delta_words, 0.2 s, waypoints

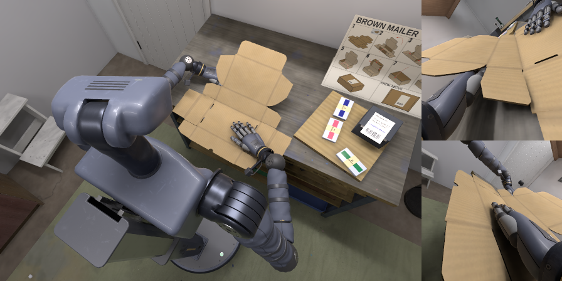R 48 972 427, -24 92 32, -46 -40 79, 30, tips 55 104 74, 27 144 96, 8 155 100, -13 146 96, -41 124 84. L -35 943 734, 38 92 -9, -89 39 22, 29, tips 55 -104 74, 27 -143 97, 5 -153 102, -18 -145 98, -40 -122 85. Base. Camera 1722, -10 90 42, 99 11 0

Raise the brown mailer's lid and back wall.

R right 3 down 13 tipnear 4 cw 1 close 14t500500500i500500500m490493507r487492507l502499502 L left 4 up 30 near 7 cw 2 close 1t501501501i500500500m500500500r500500500l500500500 B500500500
